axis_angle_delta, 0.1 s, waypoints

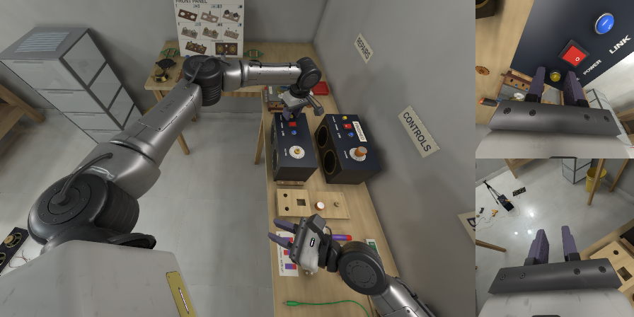R 314 57 187, -45 78 -42, 87 50 0, 26. L 653 371 147, -1 0 -100, -98 17 1, 34. Base. Camera 196 57 654, 27 43 -86, 84 -54 0

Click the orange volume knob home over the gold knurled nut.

right position: 0.0 0.0 0.0; rotation: -0.26 -0.83 0.49 0.2
left position: -1.5 -4.5 3.1; rotation: 0.39 0.91 -0.17 0.8
base: 0.0 0.0 0.0
